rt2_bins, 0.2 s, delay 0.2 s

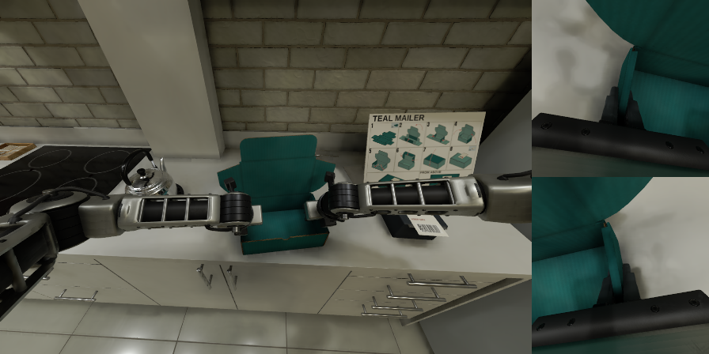R 473 -157 851, 45 5 -89, 12 -99 0, 9. L 445 71 860, 48 6 -88, 12 -99 0, 9. Base. Head 0 41. Camera 123 0 1324, 75 0 -66, 0 -100 0

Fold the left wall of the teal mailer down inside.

0 128 128 128 128 128 128 240 128 128 128 128 128 128 255 128 128 128 128 128
